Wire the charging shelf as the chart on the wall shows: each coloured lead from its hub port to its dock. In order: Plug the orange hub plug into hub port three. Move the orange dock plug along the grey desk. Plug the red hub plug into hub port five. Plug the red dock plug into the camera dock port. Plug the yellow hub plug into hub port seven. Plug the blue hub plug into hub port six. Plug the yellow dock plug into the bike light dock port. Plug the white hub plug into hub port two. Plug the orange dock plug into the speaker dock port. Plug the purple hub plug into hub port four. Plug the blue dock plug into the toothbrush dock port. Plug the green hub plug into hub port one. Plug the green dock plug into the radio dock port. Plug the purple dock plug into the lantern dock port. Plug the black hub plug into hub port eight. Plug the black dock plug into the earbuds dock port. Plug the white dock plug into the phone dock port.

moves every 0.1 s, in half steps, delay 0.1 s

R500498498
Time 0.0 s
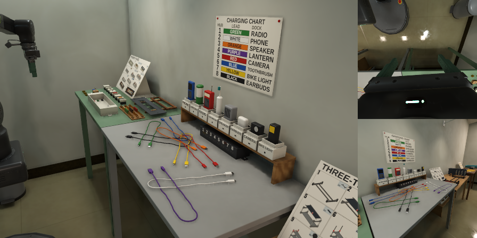C521 R316579616500600500448500585110e313487530

B502498500
B509494499
R505500497 B517488498
B526483496
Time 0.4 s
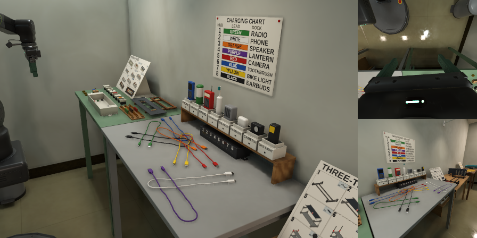C521 R320579616500600500448500585110e317487529

B533477495
B540473495
B545469494
B549466493
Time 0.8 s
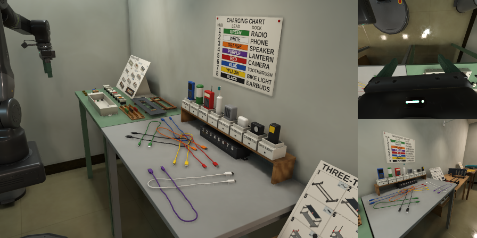C521 R343579614500600500449500586110e338487528

B552463493
B554462493
B555462493
B554463493
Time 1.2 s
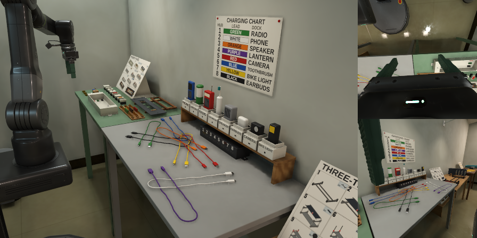C521 R374579612500600500451500587110e367487525

B552464493
B548466493
B543470494
B537474495
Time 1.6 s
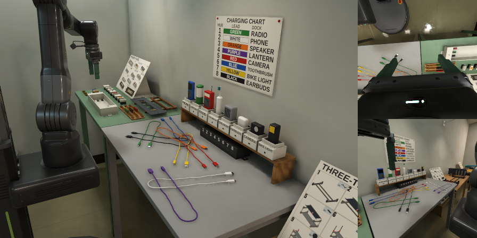C521 R403579609500600500453500588110e394487523

B531479496
B523485497
B515490498
hold
